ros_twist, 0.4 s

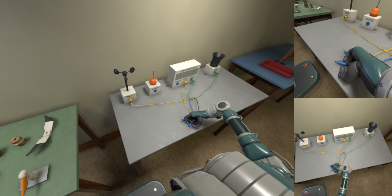R 317 -429 -2, -24 47 -85, 89 45 0, 8, tips 17 31 106, 17 65 109, 6 44 74, -10 40 66, -22 39 59. Base. Head -24 48. Camera 122 -37 646, 61 -27 -74, -41 -91 0

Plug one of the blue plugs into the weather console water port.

twist: {linear: {x: 0.000, y: 0.001, z: 0.000}, angular: {x: 0.00, y: 0.00, z: 0.00}}
gripper: {position: 0.005}
thumb: {thumb_x: 0.000, thumb_y: 0.007, thumb_z: 0.000}
index: {index_x: 0.002, index_y: -0.015, index_z: -0.003}
middle: {middle_x: 0.000, middle_y: 0.000, middle_z: 0.000}
ring: {ring_x: 0.000, ring_y: 0.000, ring_z: 0.000}
little: {little_x: 0.000, little_y: 0.000, little_z: 0.000}
cmd_vel: {linear: {x: 0.000, y: 0.000}, angular: {z: 0.000}}
head: {pan: 0.00, tilt: 0.00}
